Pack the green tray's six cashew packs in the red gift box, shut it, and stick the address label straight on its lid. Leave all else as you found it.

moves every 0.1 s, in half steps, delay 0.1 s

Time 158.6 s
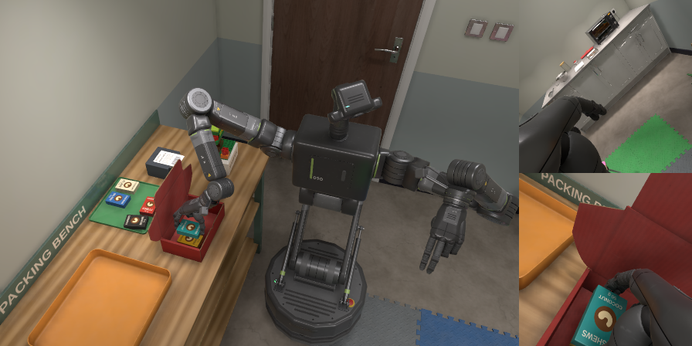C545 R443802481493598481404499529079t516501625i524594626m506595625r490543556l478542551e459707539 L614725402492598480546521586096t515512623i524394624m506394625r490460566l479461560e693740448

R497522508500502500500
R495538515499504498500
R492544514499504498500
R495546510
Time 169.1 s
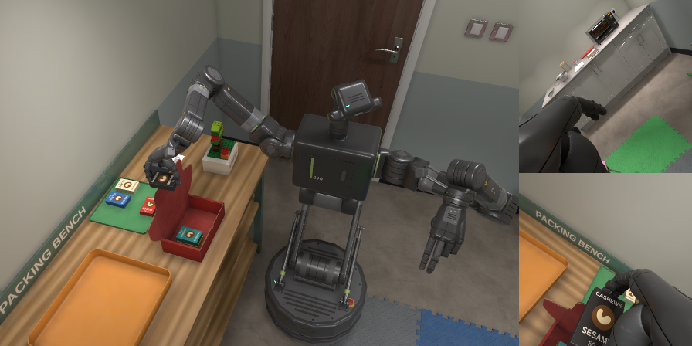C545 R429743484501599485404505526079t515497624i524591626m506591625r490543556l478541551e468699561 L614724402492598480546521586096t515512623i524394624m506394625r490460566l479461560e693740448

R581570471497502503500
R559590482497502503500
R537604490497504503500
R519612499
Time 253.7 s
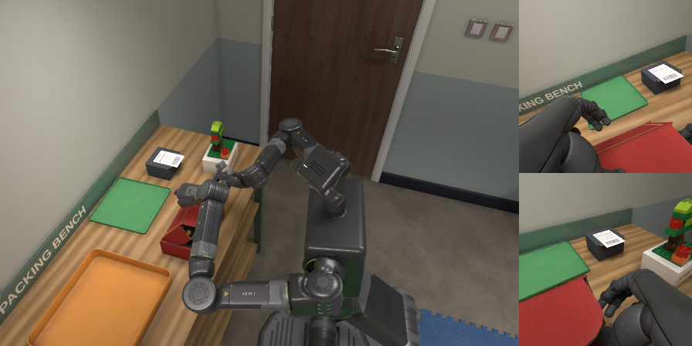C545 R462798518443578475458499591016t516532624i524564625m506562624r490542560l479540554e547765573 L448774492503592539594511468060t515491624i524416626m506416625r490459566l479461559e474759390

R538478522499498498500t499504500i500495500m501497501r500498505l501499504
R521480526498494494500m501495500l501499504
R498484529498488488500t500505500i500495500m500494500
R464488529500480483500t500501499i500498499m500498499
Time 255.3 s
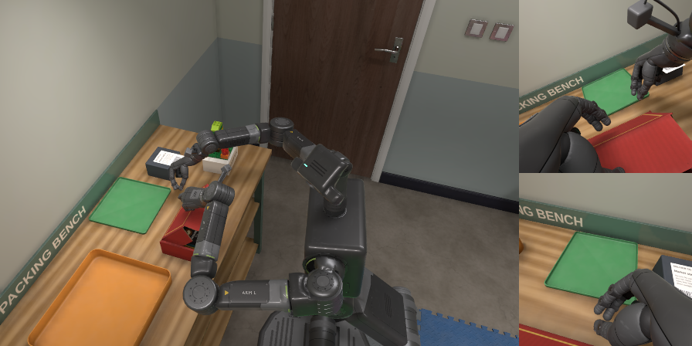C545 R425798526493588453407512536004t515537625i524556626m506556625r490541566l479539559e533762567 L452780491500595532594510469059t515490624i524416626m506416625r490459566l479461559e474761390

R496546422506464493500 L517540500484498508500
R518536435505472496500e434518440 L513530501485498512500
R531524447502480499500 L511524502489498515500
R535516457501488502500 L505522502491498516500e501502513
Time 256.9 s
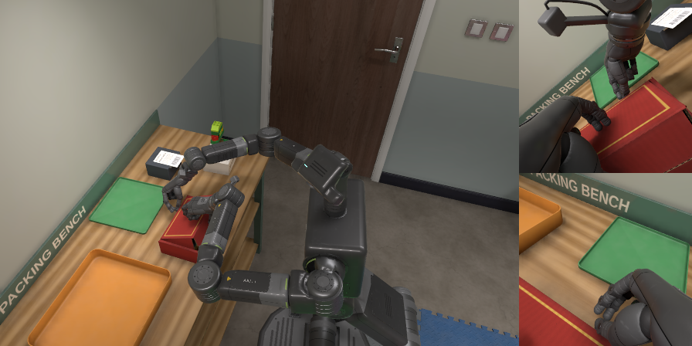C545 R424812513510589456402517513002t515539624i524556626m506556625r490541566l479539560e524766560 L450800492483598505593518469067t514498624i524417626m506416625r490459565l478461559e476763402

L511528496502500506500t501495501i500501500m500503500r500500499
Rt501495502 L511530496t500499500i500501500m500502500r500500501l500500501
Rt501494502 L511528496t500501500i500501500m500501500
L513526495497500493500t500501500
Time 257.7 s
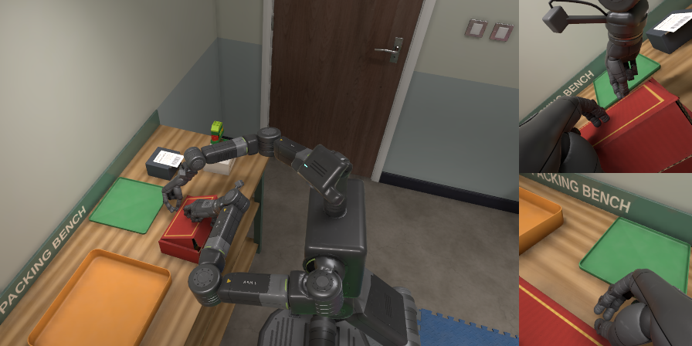C545 R424812512510589455402517513003t515539624i524556626m506556625r490541566l479539560e524766560 L452801491478597508592523470075t514499624i524410625m507408624r490460565l478461559e476765401

L531528490494500483500t501492501i499508501r500500497l500500498
Rt501494502 L534538489493500481500l500500497
L532548490493502481500r500500497
L527554492l500499498
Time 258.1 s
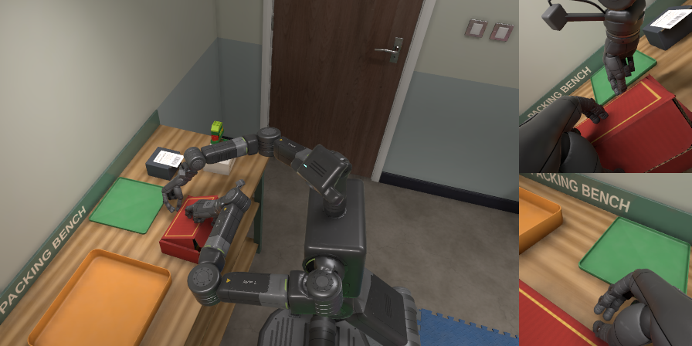C545 R424812513510589455402517513007t516535624i524556626m506556625r490541566l479539560e524766560 L455801490482598507593519470074t515490625i524403624m507400623r491460563l479461557e476764401

Rt501497501 L523558493492502484500r499499498
Rt501497501 L521558494
Rt501497501 Lr500500501
Lr500501501l500500501
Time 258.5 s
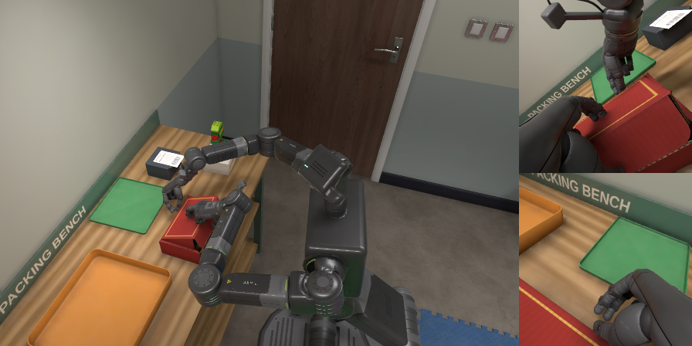C545 R424812512510589456402517513005t515537625i524556626m506556625r490541566l479539560e524766560 L456802490480598507593521470076t516489625i524399623m506397623r490458560l478460555e476765401

hold
hold
Lr500501502
Rt501497500
hold
hold
Rt501496501
hold
hold
hold
hold
hold
hold
Rt501496501
hold
hold
hold
Rt501495501
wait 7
Rt501496502
hold
Lm500518502
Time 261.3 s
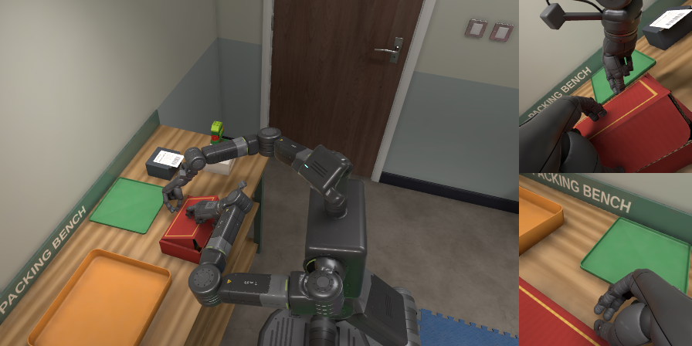C545 R424812512510589456402517513005t515537625i524556626m506556625r490541566l479539560e524766560 L456802490480598507593521470076t516489625i524399623m506397623r490458561l478460556e476765401

Rt501496501
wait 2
Rt501496500
hold
L519554495r500501501l501500499
L515548494r500501500
Rt501496501 L513544495
L509538496
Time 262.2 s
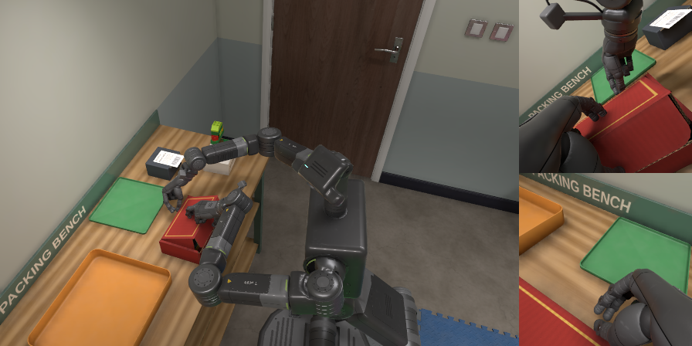C545 R424812512510589456402517513004t515537624i524556626m506556625r490541566l479539560e524766560 L456802490481598507593520470075t516489625i524399623m507398623r490459561l479460555e476765401

L507536497
hold
hold
hold
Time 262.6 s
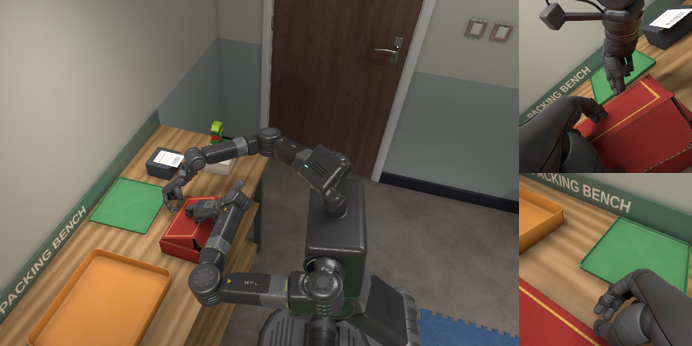C545 R424812512510589456402517513005t515537624i524556626m506556625r490541566l479539560e524766560 L455801490482598507593519470074t516491625i524402624m506400623r490459561l479460555e476764401

L509534496493500488500
R511498483 L506530498495500493500
L504526499497502497500
Rt500497501 L502522499497502499500
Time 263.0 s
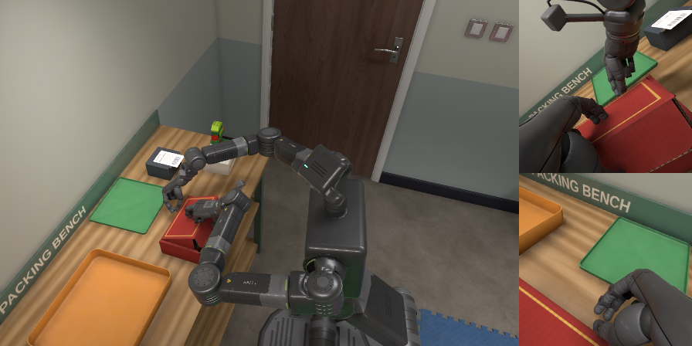C545 R424812512510589456402517513005t516537624i524556626m506556625r490541566l479539560e524766560 L454801491479598507593522470073t515493625i524405625m506403624r490459561l479460555e476764401

L502520499498500501500
Rt499498501 L500516500499500503500
L500514500500500504500
R512496480t498498500 L498510501502500506500
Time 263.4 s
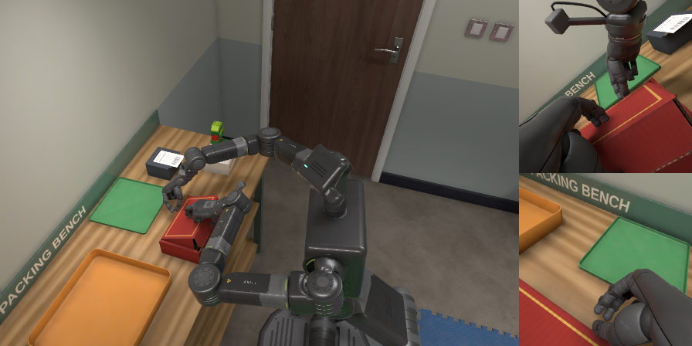C545 R424812513510589456402517513006t516536625i524556626m506556625r490541566l479539560e524766560 L453801491475596508592527470071t515495625i524410625m506409625r490459561l479460555e476765401

Rt498499500 L496508501503500507500t500493500i500505500m500504500
L496506501503500507500e500504496
Rt499499500 L498506501502500506500
L500504500i500501500m500502500
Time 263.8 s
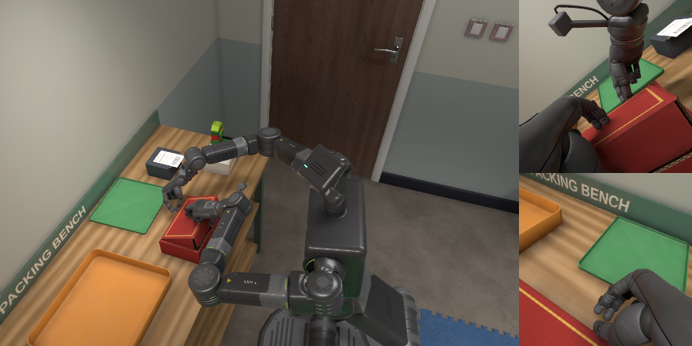C545 R424812513510589456402517514005t515536625i524556626m506556625r490541566l479539560e524766560 L452801491470595510590532470066t515495624i524414625m506413625r490459561l479460555e476765401

Lt501493500
Rt499499500
hold
L502504499499500496500
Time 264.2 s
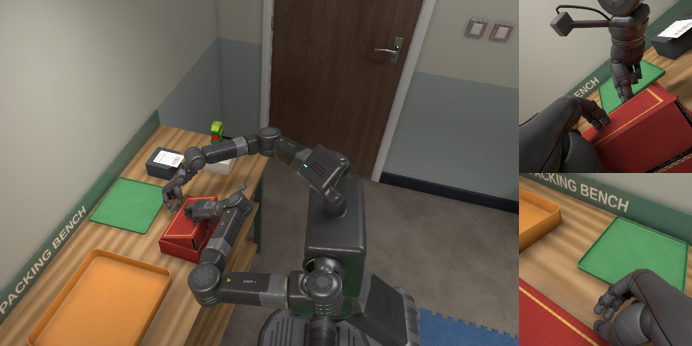C545 R424812513510589456402517514005t515537625i524556626m506556625r490541566l479539560e524766560 L451801491469595510590533471065t515494624i524414625m506414625r490459561l479460555e476764401

L502506499498500494500
Rt500500499 L502508499497500493500r500500501
L503510501497500493500
Rt500499500 L504514500498500490500
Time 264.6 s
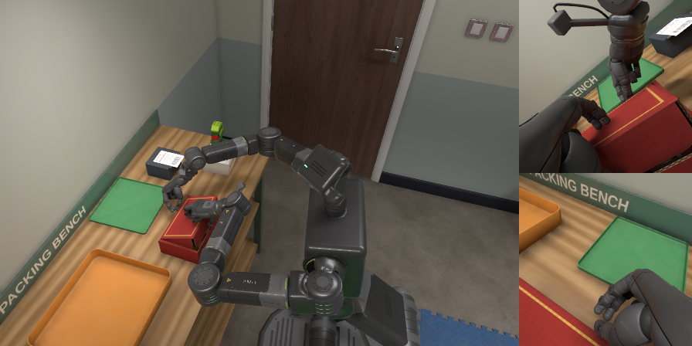C545 R424812513510589456402517514004t514538624i524556626m506556625r490541566l479539560e524766560 L451801491472596509591530470065t515494624i524414625m506413624r490459561l479460555e476764401

L504518500498500490500t501496500m500501500
Rt501498501 L506518500496500491500t500499500i500500501
L508514499496502491500t500501500i500499500m500499500
L510510498496502489500i500498500
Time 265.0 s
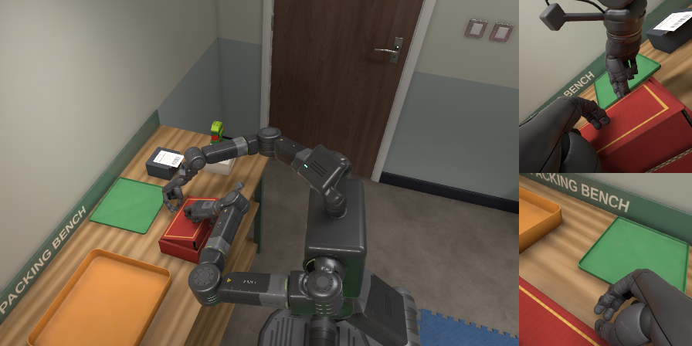C545 R424812513510589456402517513004t514538624i524556626m506556625r490541566l479539560e524766560 L452803491476597507592525470068t515496624i524414626m506413624r490459561l479460555e476765401

Rt501498501 L511508496498500488500t500499500m500499500
L514506497498500490500
Rt501499501 L516506496496500491500
L521506494496500491500m500502501
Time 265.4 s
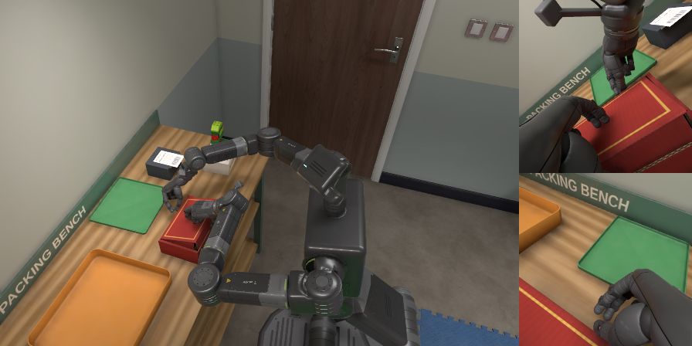C545 R423812513510589455402517514005t515536625i524556626m506556625r490541566l479539560e524766560 L453803491481598506593520469070t515496624i524411625m506409624r490459561l479460555e476765401

R514494475 L529510491496500489500
Rt500501500 L529518493498500488500i500503500m500504500
L526526494498502490500m500506500
L518526495m500506500
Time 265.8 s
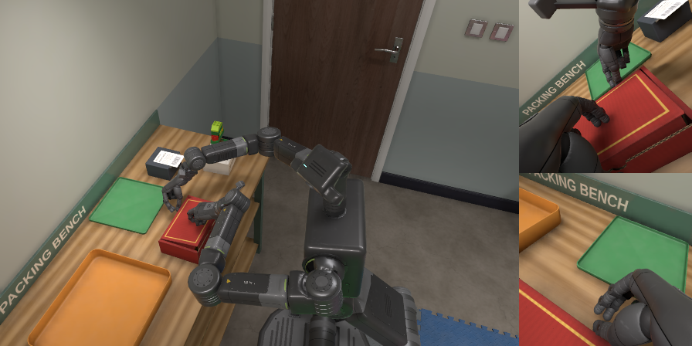C545 R423812513510589455403517514005t516537625i524556626m506556625r490541566l479539560e524766560 L457805490487599504594514469071t515496624i524411625m506408624r490459561l479460555e476765401

L512524498499500496500i500502500m500506500
L508516499499500496500
hold
hold
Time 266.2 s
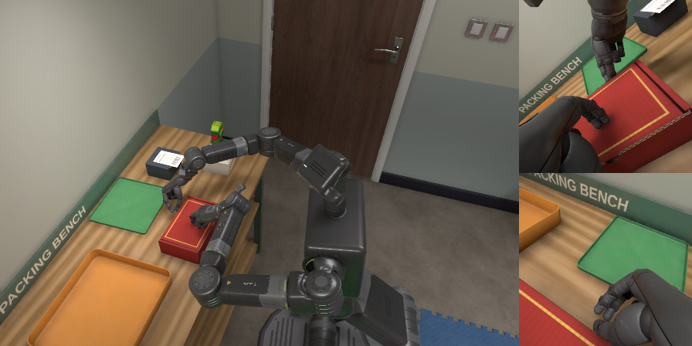C545 R424812513510589455403517514005t516537625i524556626m506556625r490541566l479539560e524766560 L458808489488599504594512469068t515496624i524412625m506412624r490459561l479460555e477768401

R503478475t499498500i500502500m500502500 L512486498t500496500i500505500m500505501r500501505l500501504e498492501
R493464477501492504500t499493500i500507500m500507500 L513468495t500494500i500506500
R494460483508496510500t500490500i500510500m500510500 L503458492504508499500t500494500i500506500m500505500l500501504
R502468493515500518500 L490464485506516498500t500494500i500505500m500505500
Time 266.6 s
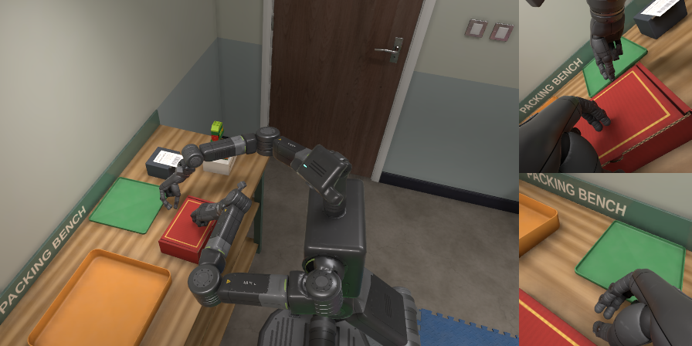C545 R421809514509589456402517514012t515533625i524560626m506560625r490541566l479539560e523765559 L459804489489599504594512468059t515492624i524417625m506417625r490460566l479461559e476765401

R508466516522502524500 L465464470508526499500t500495500i500505500m500505500
R514464535527504526500 L445462461510532498500t500495500i500505500m500504500
R521470550528508528500 L432464455512536498500t499496500i500505500m500505500
R526478552528510528500e506500504 L430468458512536498500t499496500i500504500m500505500e504498426
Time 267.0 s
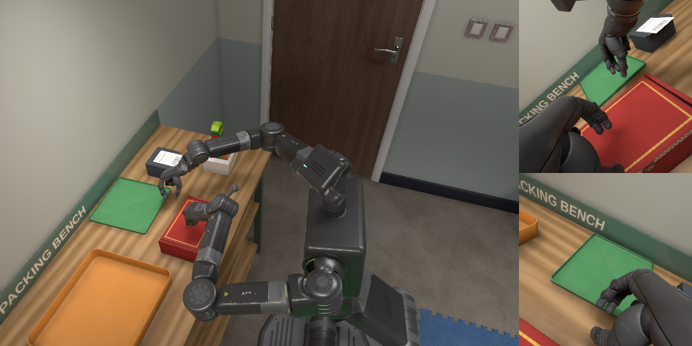C545 R420803524492596472402498522025t515527625i524567626m506567625r490541566l479539560e527762563 L450797483491599512586513451048t516486624i524423625m506422625r490460566l478461560e474763388

R531488554528510528500e508504503 L438476462512536498500t500496500i500504500e506502442
R531494552528510528500 L447478469514536497500t500496500i500504500m500504500e507506461
R533504552527512526500 L462486474514536497500t500496500i500504500m500504500
R531510554527512526500 L471488481514538497500t500496500i500504500m500504500
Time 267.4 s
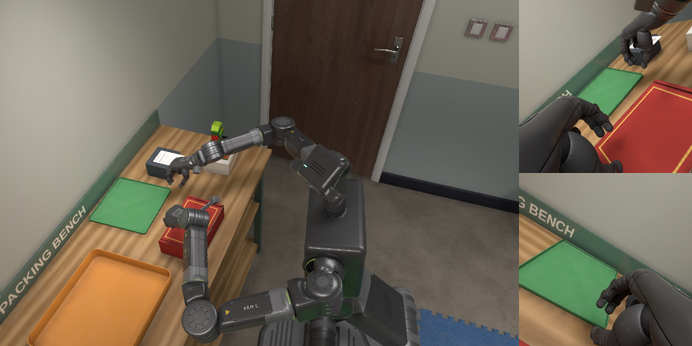C545 R424800538471595493408474528025t515527625i524567626m506567625r490541566l479539560e538761570 L437791477498598522571517432038t515481624i524428625m506428625r490460566l478461560e476761372

R529514564527512526500 L485494489514538497500t500496500i500504500m500504500
R527520577528512528500 L491494493514538497500t500496500i500504500m500504500
R526524591528512528500 L499496496514538497500t500496500i500504500m500504500
R521526599528512528500 L506494500515540499500t500496500i500504500m500504500
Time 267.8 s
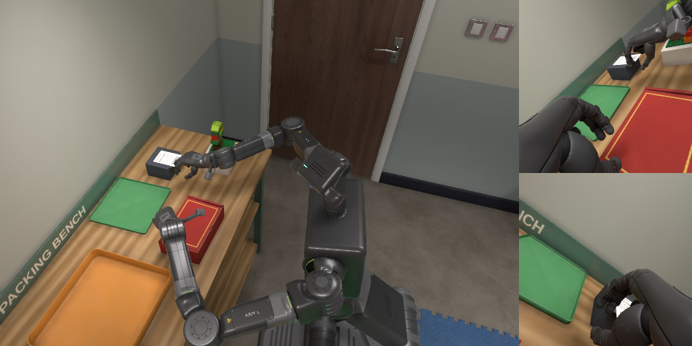C545 R428803553453587514417451528025t515527625i524567626m506567625r490541566l479539560e549765574 L431790474507595530552522418029t515477624i524433625m506433625r490460566l478461560e477764367

R512528598527512526500e484538487 L514492503515542499500t500496500i500504500m500504500
R503526591524512525500e467540481 L519488506513544499500t500496500i500504500m500504500
R492518563520510518500 L524484508513544499500t500496500i500504500m500505500
R486510535513508512500 L530482512513544501500t500496500i500504500m500505500
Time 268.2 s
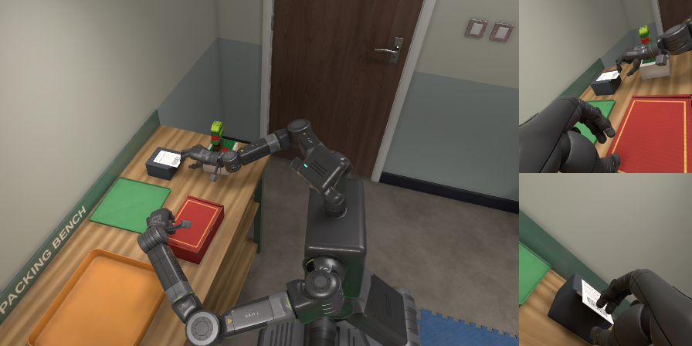C545 R429807573441574533430433524025t515527625i524567626m506567625r490541566l479539560e556769575 L429789474519592536531529409019t515472624i524438625m506438625r490460566l478461560e477769370

R490504512 L535480514511540502500t500496500i500504500m500505500
L542478516508534505500t500496500i500504500
R504498499 L549476517507524508500t500496500
Lt500496500
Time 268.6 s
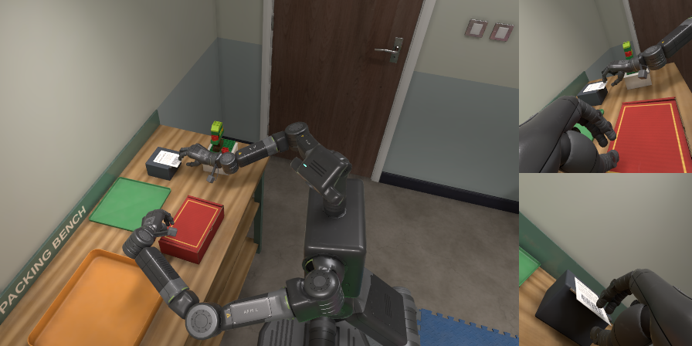C545 R427808576439570537433430523025t515527625i524567626m506567625r490541566l479539560e554771574 L427789473528588538517534408008t515467624i524443625m506443625r490460566l478461560e477771378

Lt500499500
Lt500494498i499503499m500503499r500500499l500500499
Lt499498500i500500501m500500501r500499500l501500500
Lt500496499i500501499m500501499r500500499
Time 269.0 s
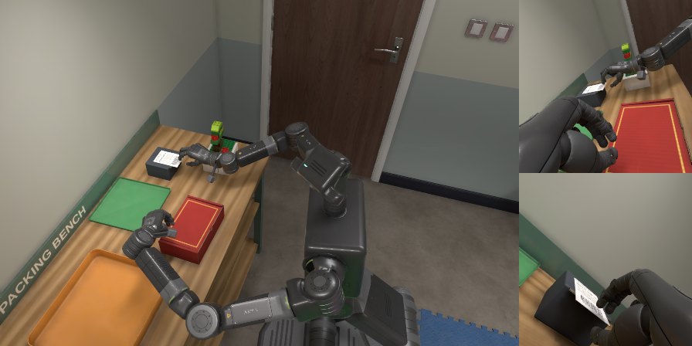C545 R427808576439570537433430523025t515527625i524567626m506567625r490541566l479539560e554771574 L428789473528588538516535408002t515462623i523445625m506445625r490460566l478461559e477771378

L548474520t501492498i500504499m500503499r500500497l500499498
Lt500501501i500499500m500499500r500501500l500499500
L550474519r500500501l500500501
Ll500500501
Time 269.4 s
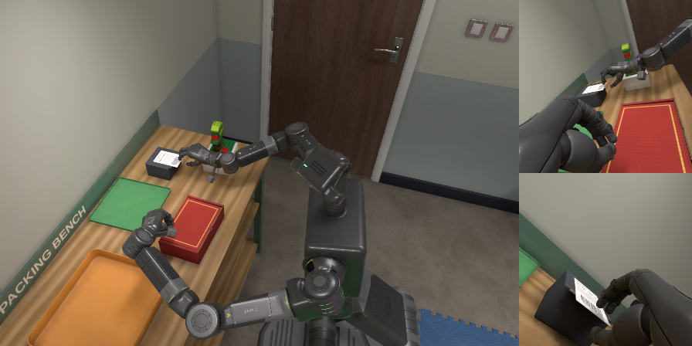C545 R427808576439570537433430523025t515527625i524567626m506567625r490541566l479539560e554771574 L428789473528588538516534408000t515460623i523446625m506445625r490460565l479460559e477771378

hold
hold
R494502500501500502500
R483504500
R479504502
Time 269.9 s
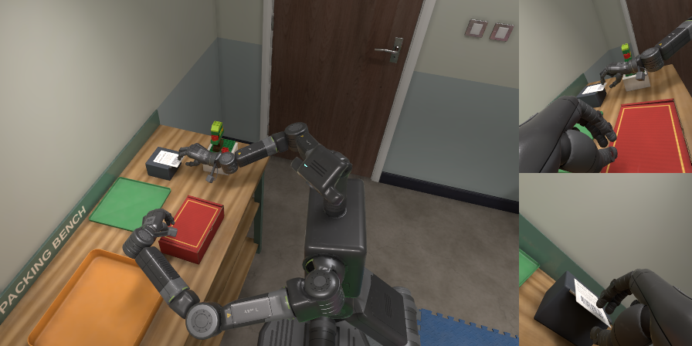C545 R425808576438570537433429522025t515527625i524567626m506567625r490541566l479539560e554772574 L428789473528588538516534408004t515463625i523444625m506444625r490460566l478460559e477771378

R482500505
R489500504
R493500505500500500500t500506500i500495500m500497500
R494502502t500508500i500493500m500495500
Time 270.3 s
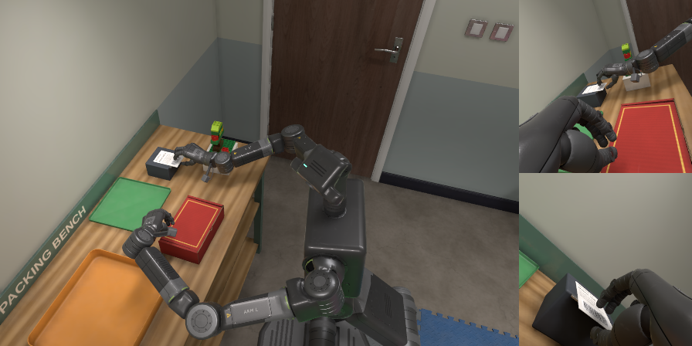C545 R421808577439570537433429522025t515527625i524567626m506567625r490541566l479539560e550773572 L428789473528588538517534408004t515463625i523444625m506444625r490460566l478460559e477771378

R496500501i500493500m500495500
Rt500507500i500493500m500495500
Rt500506500i500493500m500495500
Rt500506500i500493500m500495500
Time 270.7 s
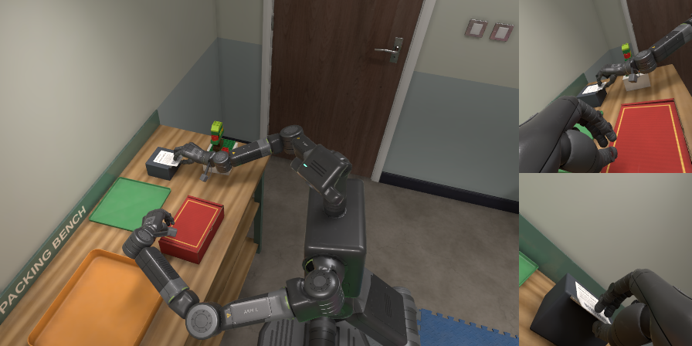C545 R420808578439570537433429522009t515536625i524558626m506560626r490541566l479539560e549773572 L428789473528588538517534408004t515463625i523444625m506444625r490460566l478460559e477771378

Rt500507499i499497499m500494500
Rt499505499m500494500
R502504495500498500500t499503499m500494500 L548476520
Rt500506498i499493498m500498498
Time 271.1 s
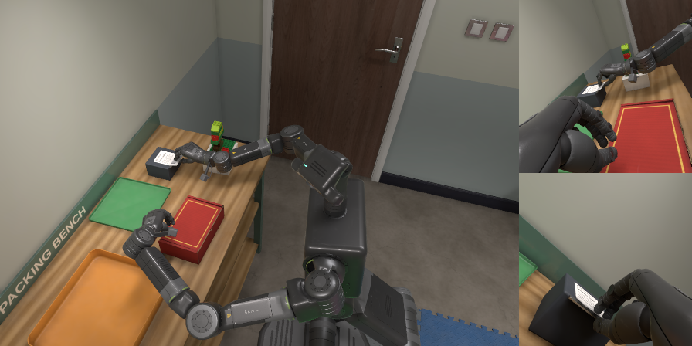C545 R420807578439569537433429522003t515539625i524557626m506555626r490541566l479539560e549773572 L428789473528588538516535408004t515463625i523444625m506444625r490460566l478460559e477771378

Rt500511496i499492498m500497497r500500498l500500498
Rt501515495i499490497m499495496r500500497
Ri498490497l501500497
Rt501511496r500500497
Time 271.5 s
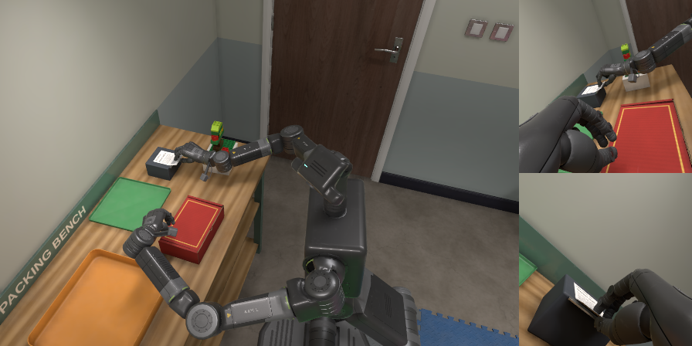C545 R420807578438569537433429522000t516541624i525555626m506555625r490541564l478539558e549773572 L428789474528588538516535408004t515463625i523444625m506444625r490460566l478460559e477771378

Rr500500497l501501498
R504506494m500495498l500500498
R498492494r500500497l500500498
R492476495
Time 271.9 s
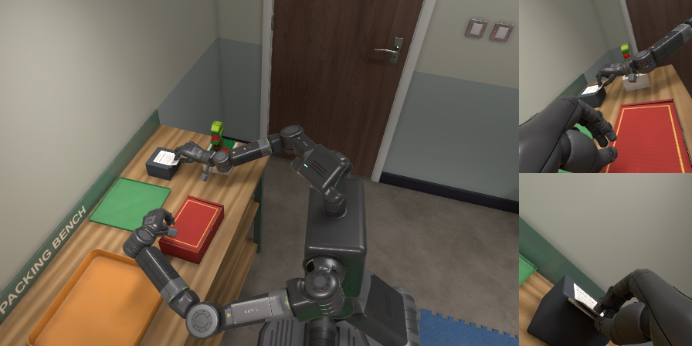C545 R420807578438569537433429522000t516541624i524555626m506554625r490540561l479540555e549773572 L428789474528588538516535408004t515463625i523444625m506444625r490460566l478460559e477771378

R485464495i497490496r500501497l500501498
R485458495500498500500
R485454495
R485452493i499493497r499501498l500501498
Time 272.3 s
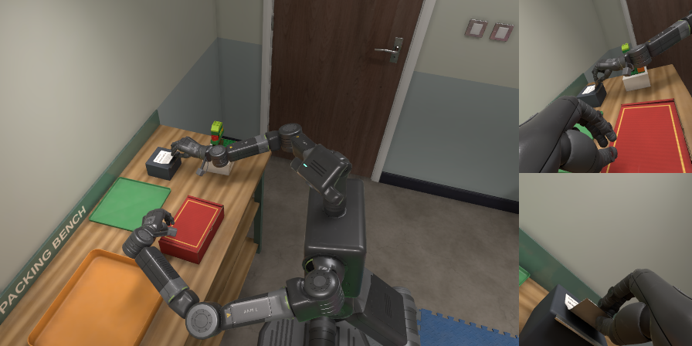C545 R416798580439570537433429522000t515542624i523552626m506554625r490541558l479541553e546770572 L428789473528588538517534408004t515463625i523444625m506444625r490460566l478460559e477771378

R483452489498496501500e429490471
R482450487e427488470 L550476519502516510500
R480446488r500501499e426488468
R481446484501494502500
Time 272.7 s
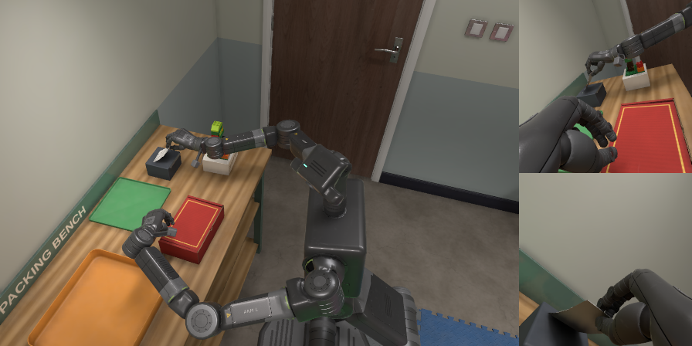C545 R412790581439570537433429522000t515542624i524552625m506554625r490542556l478542551e544766572 L428789473528588537516534407004t515463625i523444625m506444625r490460566l478460559e477771378

R490448478500494504500
R501454470
R515466449500496506500
R527478430502496510500
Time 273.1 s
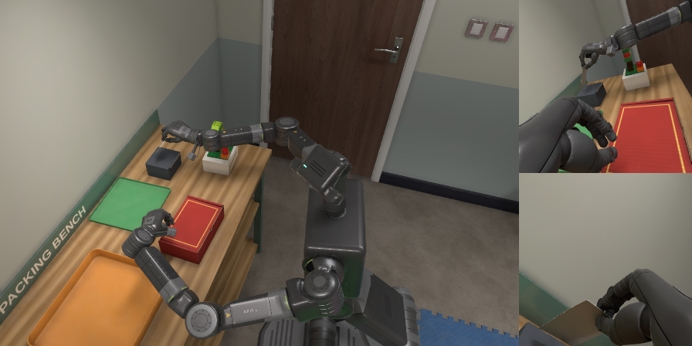C545 R410780580437569537434428522000t515542624i524552625m506554625r490543556l478542551e542763571 L428789473529588537516534407004t515463625i523444625m506444625r490460566l478460559e476771378

R534494414500494511500
R536498409499496509500t502510497i497492497m500496498
R537500407501496508500e457524476 L551476521
R538502404502496506500e452520475
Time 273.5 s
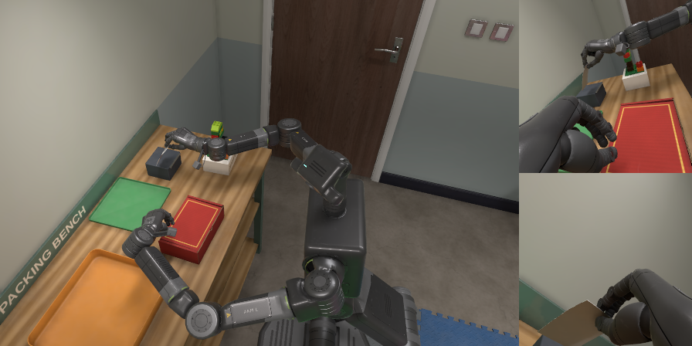C545 R416778565432564536439424521000t515542624i524552626m506554625r490543556l478542551e545765572 L428789473528588537516534407004t515463625i523444625m506444625r490460566l478460559e476771378

R538502408502496506500e451524474
R539504410500498506500e448528471
R537508411502496510500
R537510411504492511500
